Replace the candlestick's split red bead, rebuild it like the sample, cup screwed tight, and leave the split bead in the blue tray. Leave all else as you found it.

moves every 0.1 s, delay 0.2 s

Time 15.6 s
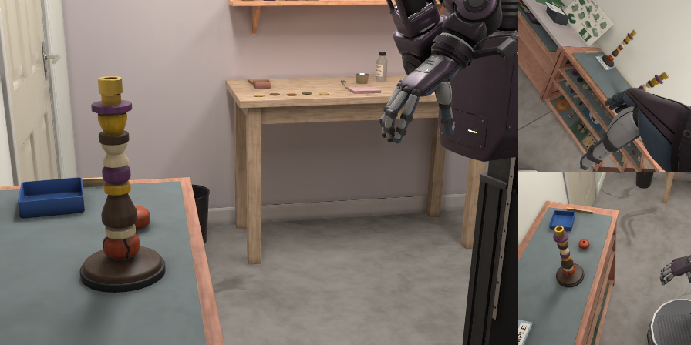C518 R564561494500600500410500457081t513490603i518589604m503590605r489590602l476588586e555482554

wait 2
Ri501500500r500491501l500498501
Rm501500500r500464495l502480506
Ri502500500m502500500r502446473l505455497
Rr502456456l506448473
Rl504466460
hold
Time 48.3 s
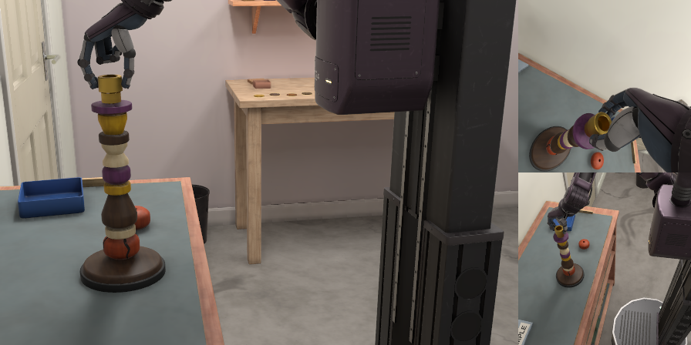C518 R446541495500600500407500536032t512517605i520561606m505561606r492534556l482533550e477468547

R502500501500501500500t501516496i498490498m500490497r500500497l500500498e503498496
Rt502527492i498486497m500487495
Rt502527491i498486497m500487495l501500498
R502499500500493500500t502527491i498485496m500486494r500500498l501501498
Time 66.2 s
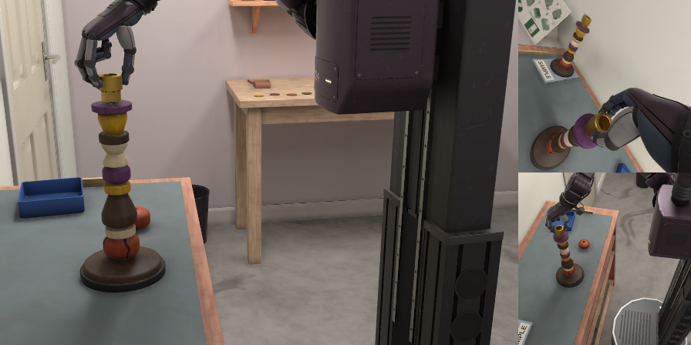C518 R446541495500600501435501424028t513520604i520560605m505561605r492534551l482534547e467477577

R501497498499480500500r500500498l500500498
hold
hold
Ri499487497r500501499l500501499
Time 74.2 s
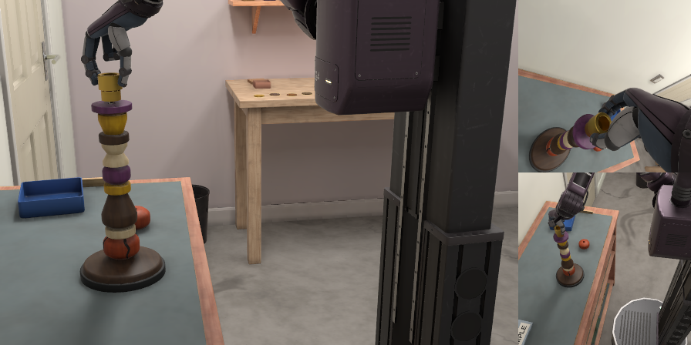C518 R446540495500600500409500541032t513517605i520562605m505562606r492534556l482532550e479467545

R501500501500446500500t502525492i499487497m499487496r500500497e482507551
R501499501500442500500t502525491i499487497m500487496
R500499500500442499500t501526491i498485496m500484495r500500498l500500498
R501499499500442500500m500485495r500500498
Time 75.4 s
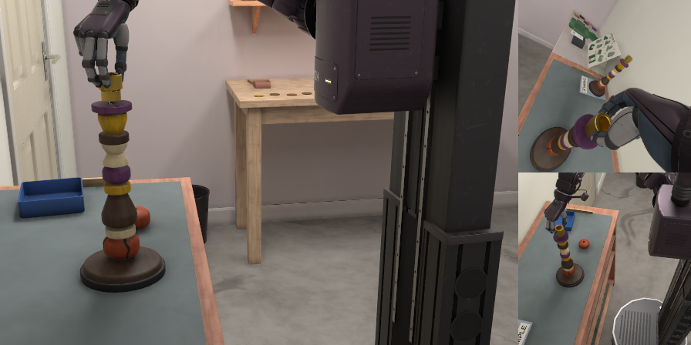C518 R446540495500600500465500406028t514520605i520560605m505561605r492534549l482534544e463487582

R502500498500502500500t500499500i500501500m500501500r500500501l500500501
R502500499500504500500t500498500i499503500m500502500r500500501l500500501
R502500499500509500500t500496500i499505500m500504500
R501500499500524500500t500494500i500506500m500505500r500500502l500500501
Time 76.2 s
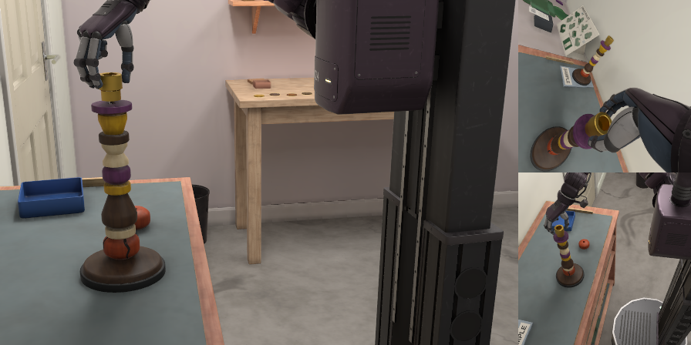C518 R446540495501600500417501444041t513512605i520566605m505566606r492534551l482534545e467478575

R500499499501558501500t500501500e517480447
R501500500501555500500r500500502l500500502e523481445
R502500499501549500500t500503500i500498500m500497500r499500503l500501502e527483448
R502499499500534500500t500506500i500495500m500495500
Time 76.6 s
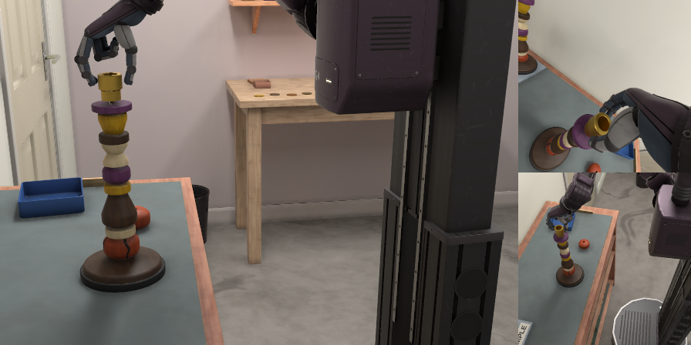C518 R446540495500600500401500511040t513513605i520565605m505565606r492534553l482532548e474469555

R502499499500518501500i500495500m500495500
R501501501500505500500t500506500i500495500m500499500
R501501501500498500500t500505500i500501500
R501500500500481500500t500507498i500497499m500496498e499496514
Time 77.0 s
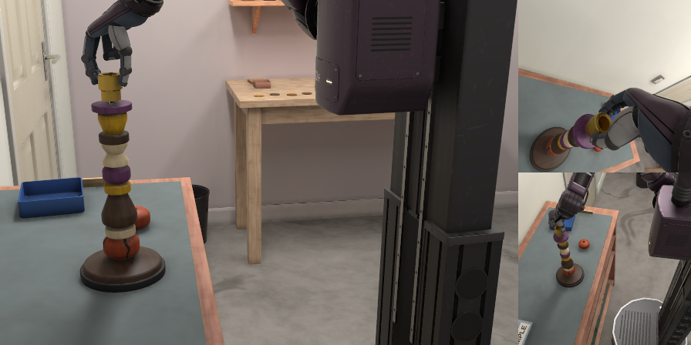C518 R446540495500600500409500542032t513518605i520561606m505562606r491534556l482533550e479467545

R501500500500459500500t501517495i499492498m500491497r500500498l500500498
R501500501500445500500t501526491i498486497m500486495e481508552
R501499501500443500500t502526491i498486497r500500497
R500499500500442500500t501525491m500486495l501500498
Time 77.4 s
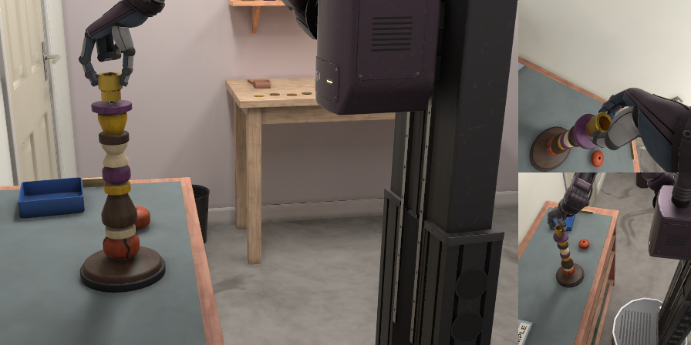C518 R446540495500600500400500496029t514520604i520561605m505562605r491534554l482533548e475467557

R501499499500441499500r500500498
R501498499500443500500r500500498l501501498
R501497498499447500500r500500498l500500498e481539533
R501497498499461500500
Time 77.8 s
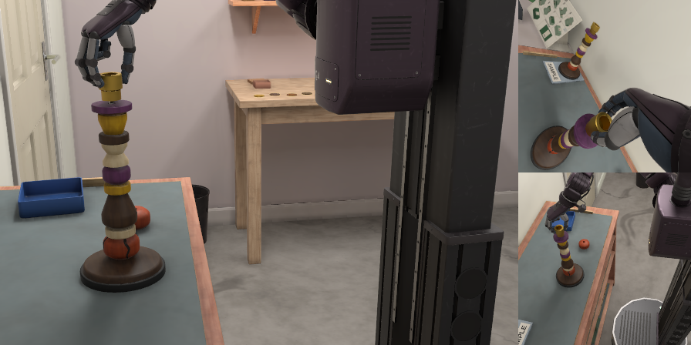C518 R446540495500600501442501419028t513520604i520561605m505561605r491534551l483534546e467477577

R500498499499481500500r500500498l500500498
hold
hold
R502499499500500500500r500501498l500501499
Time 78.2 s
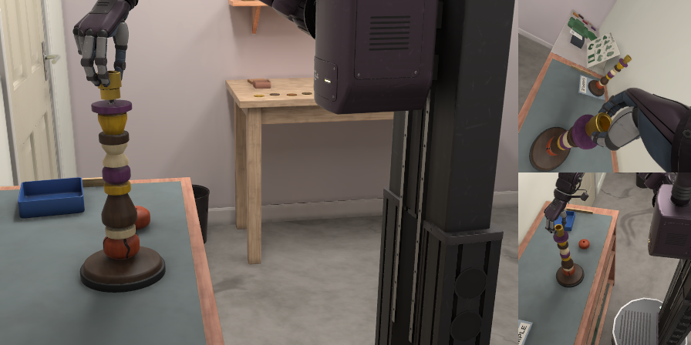C518 R446540495500600500465500406028t513520604i520561605m505561605r492533549l482534544e463486582

R501496499
R501491500
R499487503500501500500
R497487508500502500500
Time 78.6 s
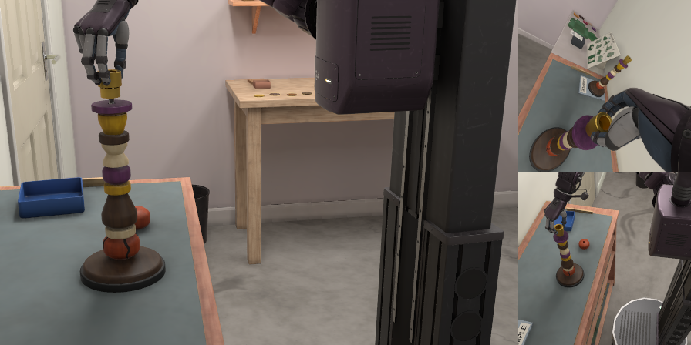C518 R446538495500600500465500406028t513520604i520561605m505561605r492534548l482535543e463486582

R492493517500505500500
R487502526500508500500
R485515529500510500500
R486528528500512500500
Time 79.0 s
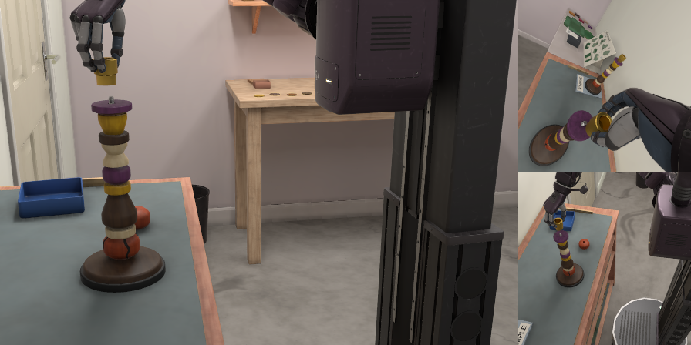C518 R442536502500600500459500409028t513520604i520561605m505561605r492534548l482535543e465486588

R490540521501513500500
R494548514501512500500
R496553510501512500500
R496554509500512500500
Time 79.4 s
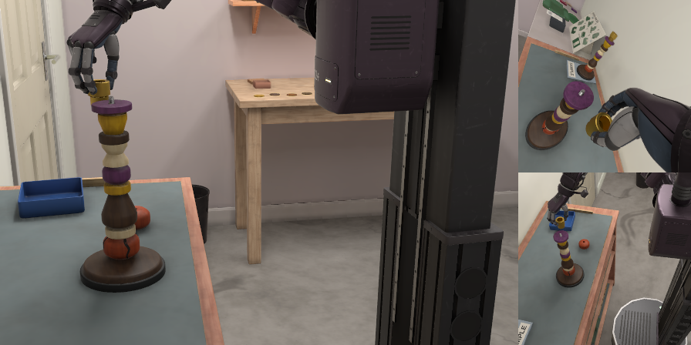C518 R437551511500600500444500417028t513520604i520561605m505561605r492534548l482535543e464492594

R496553510500512501500
R496554510500512501500
R496553510500512501500
R495552509500512500500
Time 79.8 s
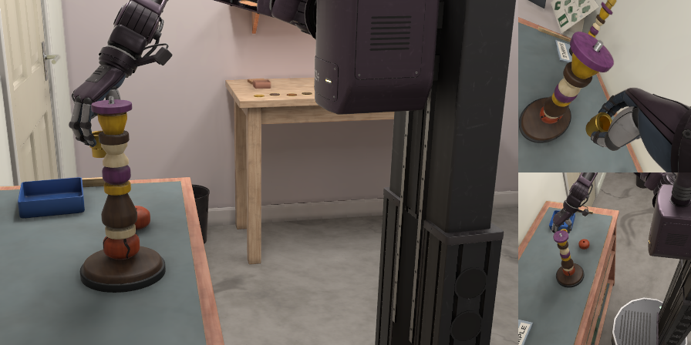C518 R434577516500600500429500430028t513520604i520561605m505561605r492534548l482535543e460505594

R495552509500512500500e496538498
R496551509500511501500
R498548507500509501500
R499541505500506501500
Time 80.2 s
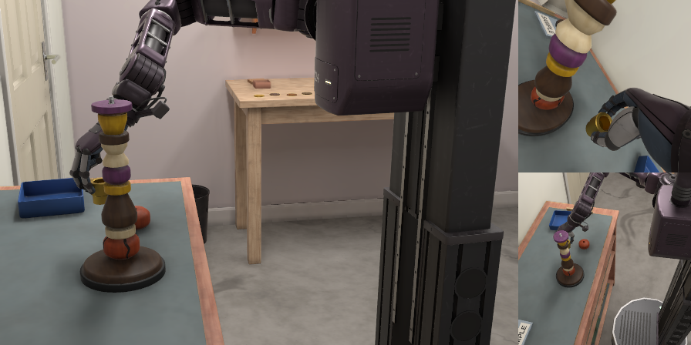C518 R432596520500600500419500441028t513520604i520561605m505561605r492534548l482535543e458521594

R500532502
R501522500500501500500
R501514499e500507495
R501509499t500519494i499490497m500490497r500501500
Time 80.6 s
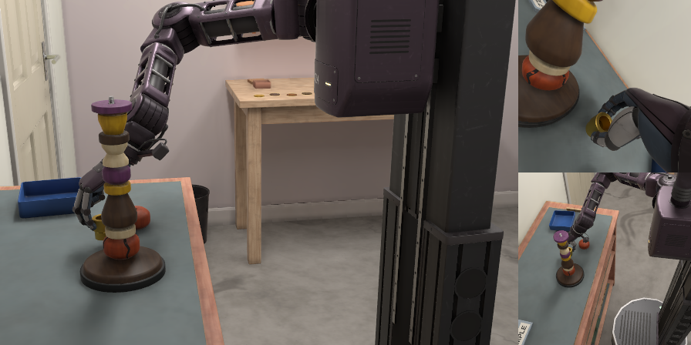C518 R432610521500600500416500445028t513520604i520561605m505561605r492534548l482535543e459532592

Rt500507498i500497499m500496499
Rt500499500i500501500m500501500r500499500
R501499500t501497500i500504500m500503500r500499500
Rt501496500i500505500m500505500
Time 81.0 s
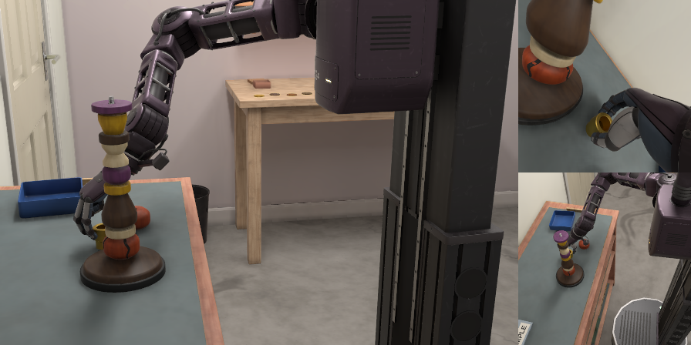C518 R432613521500600500416500446031t513518604i520561605m505562605r492534548l482535543e459533591

Rt500488500i499512500m500512500r500500503l500500501
Rt500490500i500508500m500508500r500499503l500499505
Ri500504500m500504500r500500506
Rt500498500l500499502
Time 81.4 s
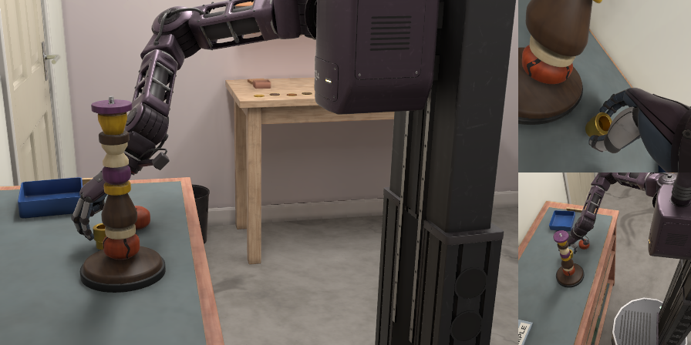C518 R432613521500600500416500446050t513509604i520571605m505572605r492534550l482534545e459533591

Rl500500501
Rr500500502l500500501
hold
Rt500501500l501499502
hold
R501498499t500496500i500505500m500504500
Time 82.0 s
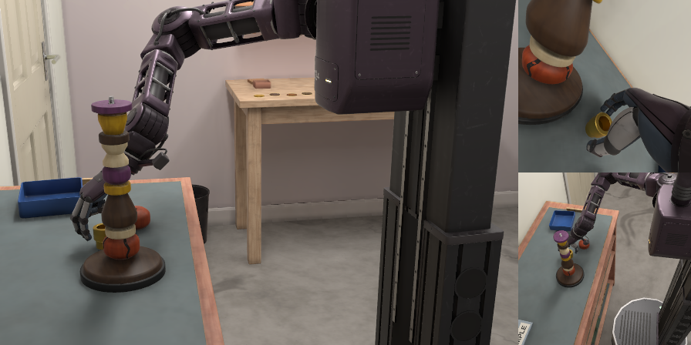C518 R432613521500600500416500446051t513508604i520571605m505572605r492533555l482533550e459533591

R501493499
R501487500
R501479500
R501473499
R501475499
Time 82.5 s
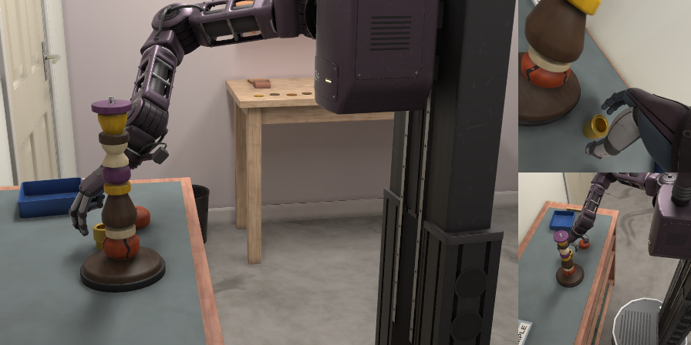C518 R432606521500600500416500446059t513504604i520576605m505575605r492533555l482532550e459530592

R501483499
R501491499
hold
hold
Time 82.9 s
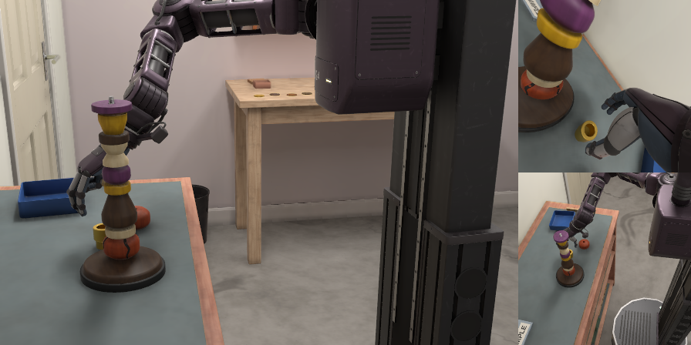C518 R432601521500600500416500446059t513504604i520576605m505575605r492533555l482532550e459525594

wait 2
R502499496500500499500
R504498491499500497500e500506499
R505496486497499495500e501512500
R506494482495499492500e502517501
